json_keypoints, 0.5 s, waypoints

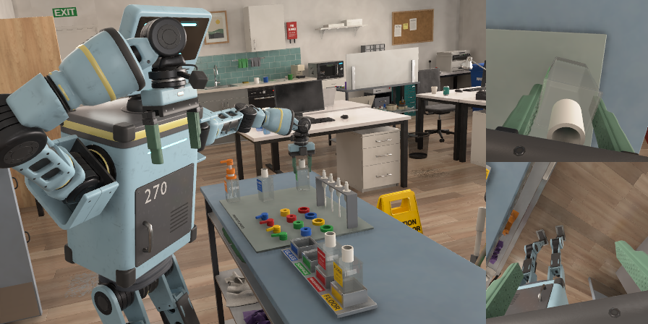R 361 -268 1335, 0 0 -100, 0 -100 0, 110. L 155 852 957, -1 0 -100, 83 56 -1, 56. Base. Camera 886 -922 1515, -49 84 -25, 87 48 -9
{"right": {"points": [361.1, -268.5, 1454.6, 361.4, -203.5, 1334.6, 361.1, -333.5, 1334.6]}, "left": {"points": [156.8, 852.1, 1077.2, 186.7, 873.3, 956.8, 124.0, 830.9, 957.5]}, "base": [0.0, 0.0, 0.000]}

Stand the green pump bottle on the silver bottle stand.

{"right": {"points": [360.8, -268.8, 1454.7, 361.2, -203.8, 1334.7, 360.9, -333.8, 1334.7]}, "left": {"points": [189.9, 779.1, 1113.0, 216.3, 797.8, 992.8, 162.5, 759.7, 993.2]}}
